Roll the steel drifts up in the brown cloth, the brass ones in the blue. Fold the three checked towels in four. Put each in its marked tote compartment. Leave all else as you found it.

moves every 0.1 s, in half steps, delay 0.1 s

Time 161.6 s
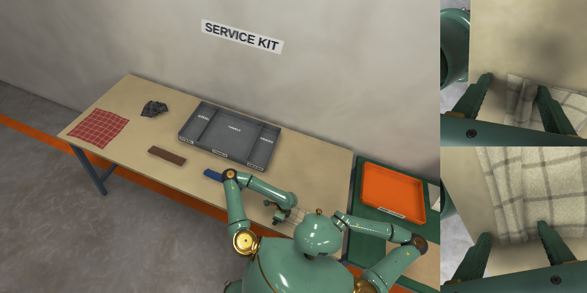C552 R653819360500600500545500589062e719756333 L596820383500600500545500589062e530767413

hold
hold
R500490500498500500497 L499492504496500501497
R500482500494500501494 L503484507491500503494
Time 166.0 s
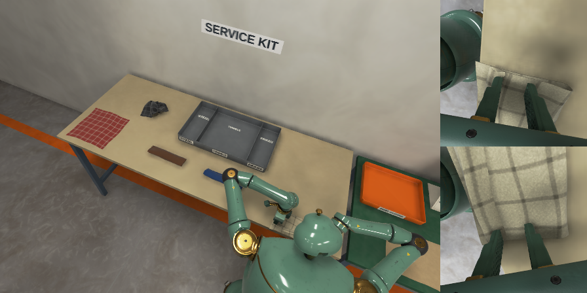C552 R651818355498600496545504589030e719756332 L596819380498600496545504589030e531765412

R498516498 L500516500
R500514500 L500514500
R506508513 L504508511
R512506526 L511508522
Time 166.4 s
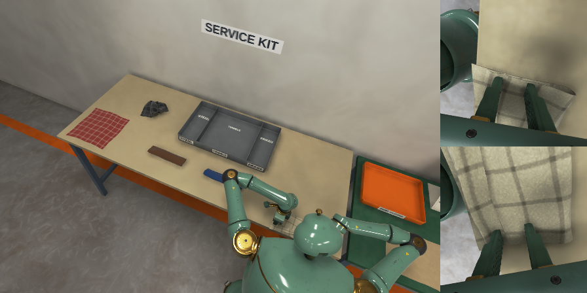C552 R651821355499600497545504589030e719758333 L596821381498600497545504589030e531767413

R517506533500500500500 L513508530500500500500
R519506533 L513508530
R517506533 L513508530
R517506535 L513508530
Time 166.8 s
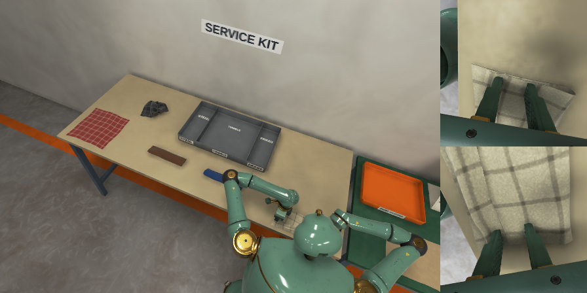C552 R655821361499600497545504589030e720758332 L599821386499600497545503589030e532768413

R517506535 L513508530
R517506533 L514508528
R511506520 L507508517
L503508507
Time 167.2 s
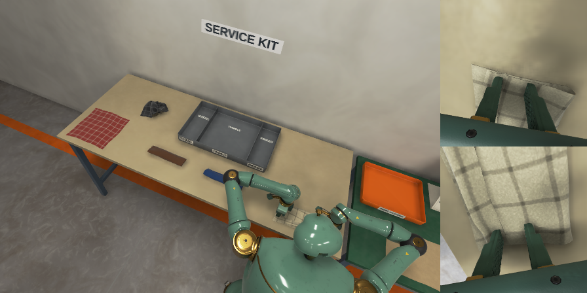C552 R658821368499600497545504589030e719758333 L602821392499600497545503589030e533769413

R502506502
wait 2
R500506498500500500507 L498508500500500500505
R499506496500500500513 L498508498500500500510
R497506493500500500500 L497508495e502512500
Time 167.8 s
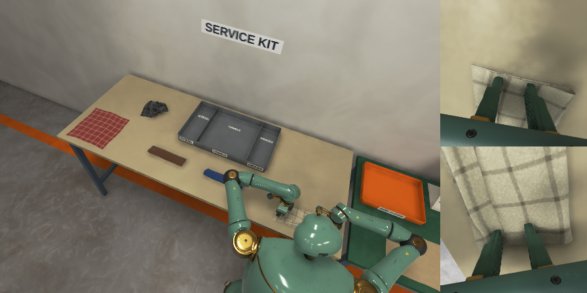C552 R658821368499600497545503589031e719758333 L602821392499600497545503589034e533769413

R497506493500500500506e500498500 L497508493500500500506
R497506491500500500500e500496498 L495508493
R497506493500500500506 L495508493500500500506
R495504491 L495508491
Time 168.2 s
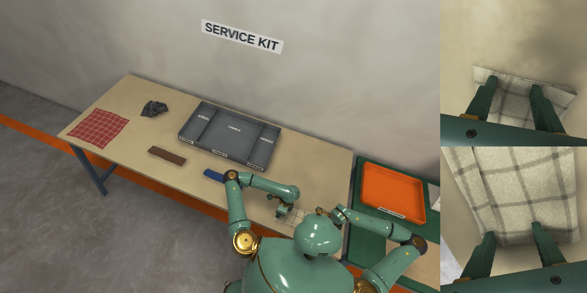C552 R657821367499600498545502589048e719757333 L601821392499600498545502589044e532770413

R497504491 L497508493
hold
hold
hold
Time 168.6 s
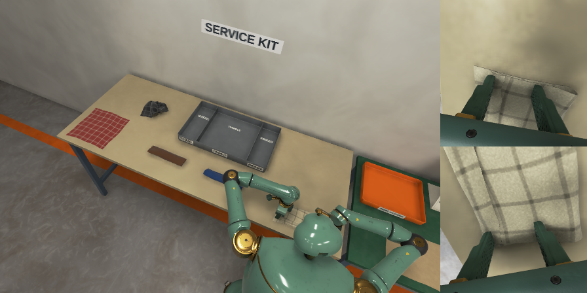C552 R657821366499600499545501589054e719757332 L601821391499600498545502589049e532770413

L499494496
L499482492500500500506
L509482479498500502500
L520486463498500502505
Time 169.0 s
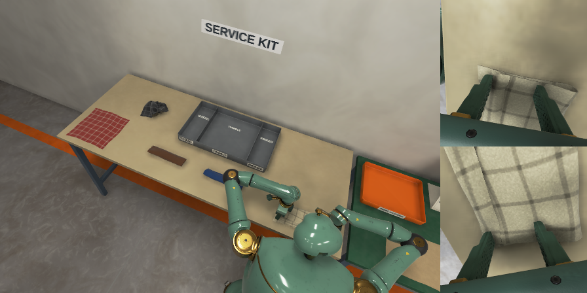C552 R657821366499600498545502589054e719757332 L601819390499600498545502589055e532768413

L523490455498498502500
L521494457496498501500
L514496474
L506498491
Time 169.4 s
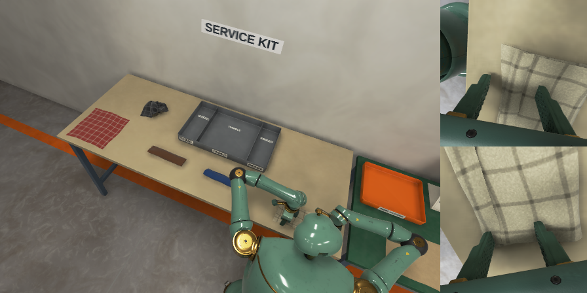C552 R657821366499600498545502589054e719757332 L606817381498600496544505590060e540764413

hold
hold
L486504500
L473508502
L469510503
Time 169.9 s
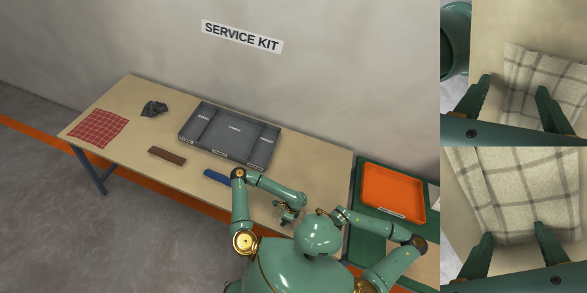C552 R657821366499600499545502589054e719757332 L605818381498600495544505590060e540764413

L471510502
L482508501
L494508501
L500510498
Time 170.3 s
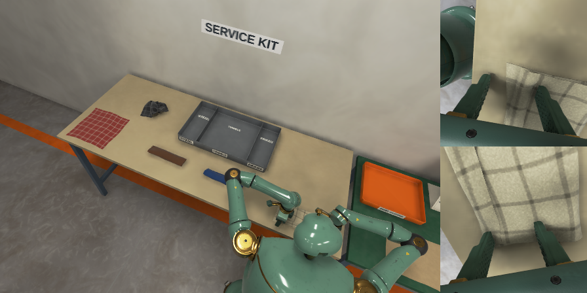C552 R657821366499600498545502589054e719757332 L599820381498600495544505590060e534766413

L500508498
hold
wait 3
L500500498
L499500496
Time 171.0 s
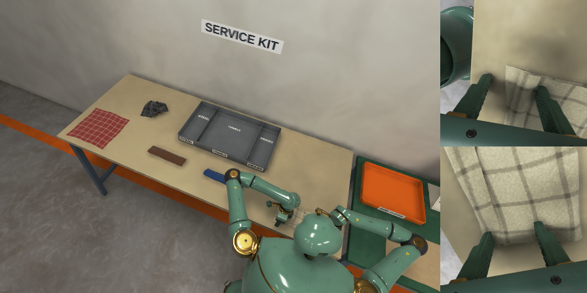C552 R657821366499600499545502589054e719757332 L599821381498600496544505590060e534767413

L497500493
L495500491
L495500491
L497500491
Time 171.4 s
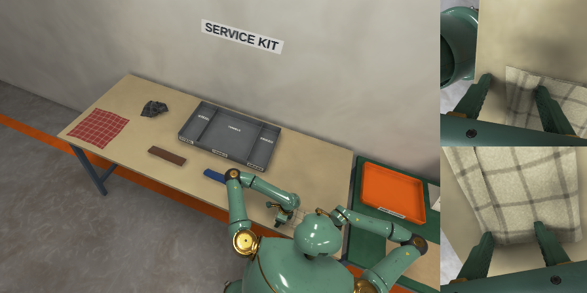C552 R657821366499600498545502589054e719757332 L599821380498600495544505590060e534767413

L497500491
hold
hold
hold
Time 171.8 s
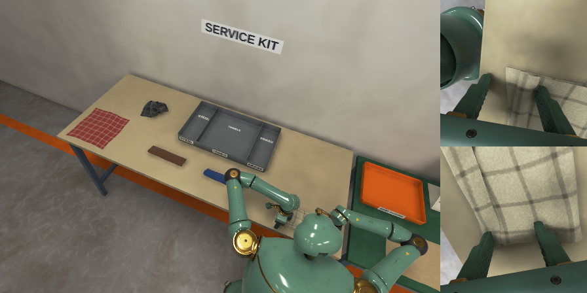C552 R657821366499600499545502589054e719757332 L598821379498600495544505590060e534766413

L499492504502502500497
L498484510504506499489
L500488510505506497500
L503496509505504497490
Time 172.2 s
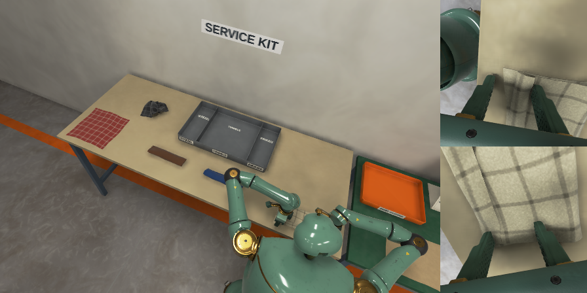C552 R657821366499600498545502589054e719757332 L598819380499600497546503588049e534765413

L503500509506504499500e502508502
L503500509506504499491
L504500511507502497500
L503502509507502497500
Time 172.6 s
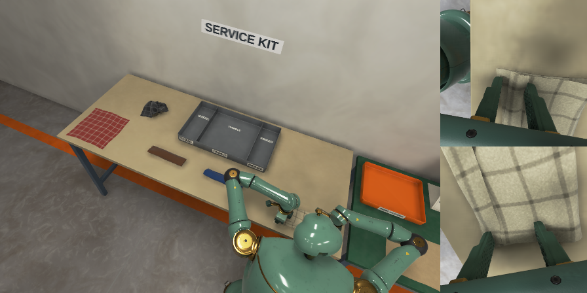C552 R657821366499600498545502589054e720757332 L599819382500600502549499587030e534766413

L501506504
L500510502
L500512500
L500512498500500500496
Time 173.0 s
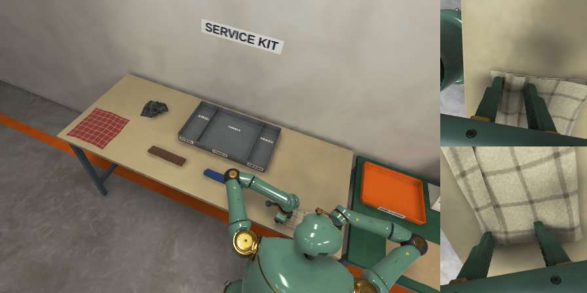C552 R657821366499600498545502589054e719757332 L599821383501600504550496587030e533767413

L500506498
L499504496502500500495
L497504495
L497504495502500498496
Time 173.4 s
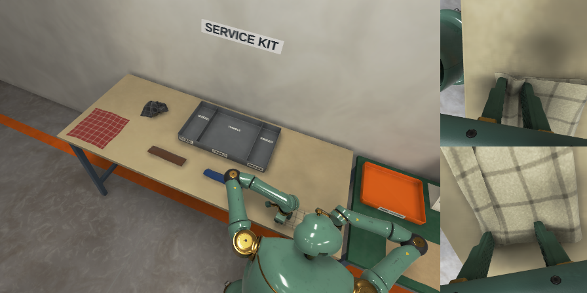C552 R657821366499600498545502589054e719757332 L599821383501600504550496587021e534768413

L497504493
L497504493500500500497
L497504495502500500500
L497504495502500498497
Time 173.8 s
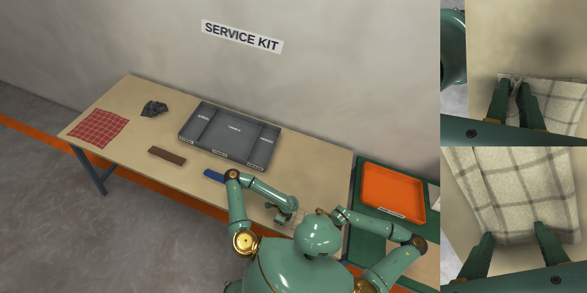C552 R657821366499600499545502589054e720757332 L598821382502600505549494587014e533768413

L497504495502500498500
L497504495502500500500
L499504496502500500500
hold
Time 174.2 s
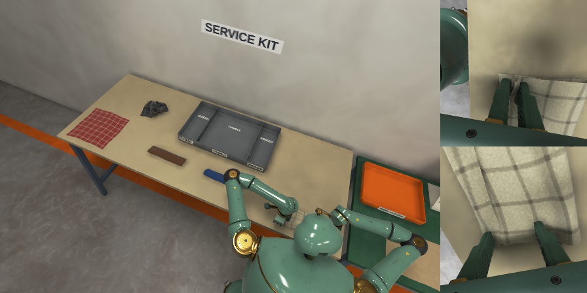C552 R657821366499600499545502589054e719757332 L598821381503600507549492587012e533767413

hold
L500506500498500502505
L500506502498500502509
L501506504498500502500
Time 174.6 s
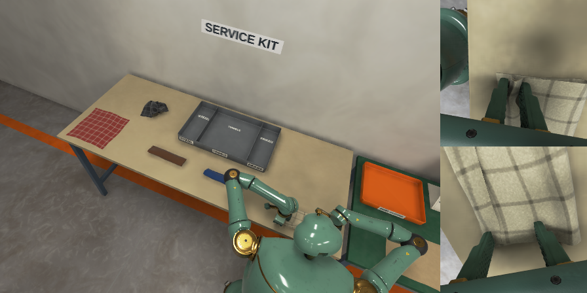C552 R657821366499600499545502589054e720757332 L598821381503600507549493587020e534767413

L501506504498500502505
L501506504498500502500
L501506504498500502504
L503504507498500502500
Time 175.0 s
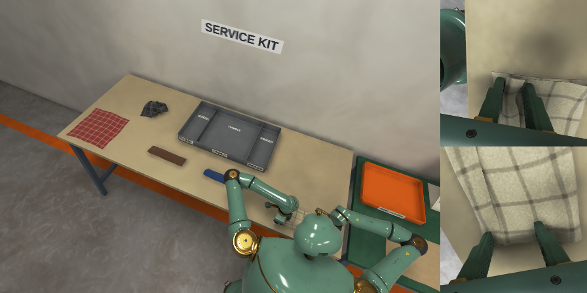C552 R657821366499600499545502589054e719757332 L599821382502600504550495587029e533768413

L501502506498500502504
L501490504496496501500
L500478502496494501500
L500480500496496501500
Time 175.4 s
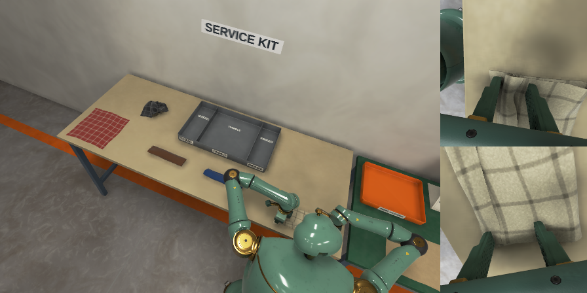C552 R657821366499600498545502589054e719757332 L599820383500600501548499588034e533767413

hold
hold
hold
L504502490498498502518
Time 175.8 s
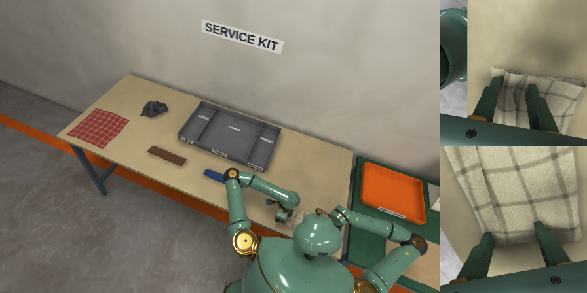C552 R657821366499600498545502589054e719757332 L599818383500600500547500588034e533766413

L507502481496496501536
L508502477495494503500
L506504477493496503500
L504502486496498501500
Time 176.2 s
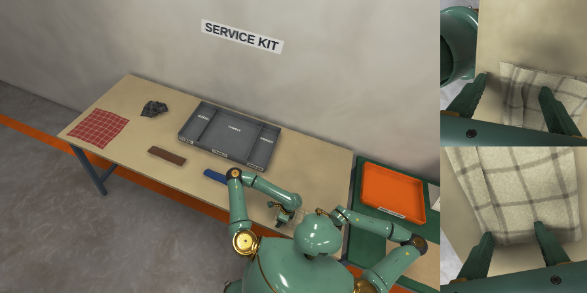C552 R657821366499600498545502589054e720757332 L600819379498600497544504590070e536765413

hold
L500500498
hold
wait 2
L511500496500498500500
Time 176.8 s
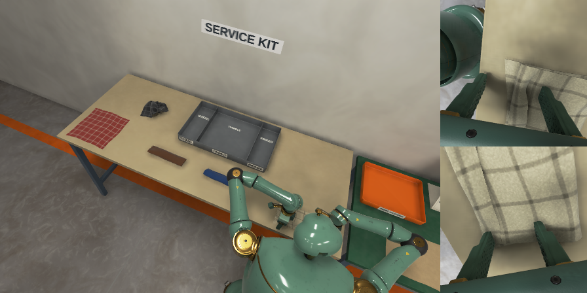C552 R657821366499600498545502589054e719757332 L601819378498600495544505590070e537765413

L521500493
L524500492500498500500
L524500492500496500500
L524500492
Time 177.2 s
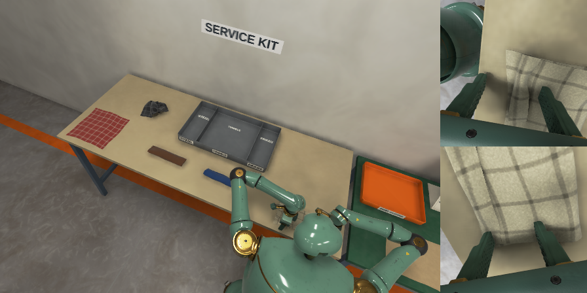C552 R657821366499600498545502589054e719757332 L604819377498600495543505590070e541765413

L521500493500498500500
L513504494
L503506496500498498500
L497504493
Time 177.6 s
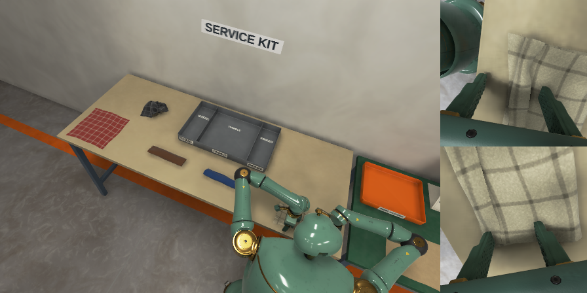C552 R657821366499600498545502589054e719757332 L608820376497600495541506591070e546764413

L495502491
L498500489
L496498489e502504500
L496498487
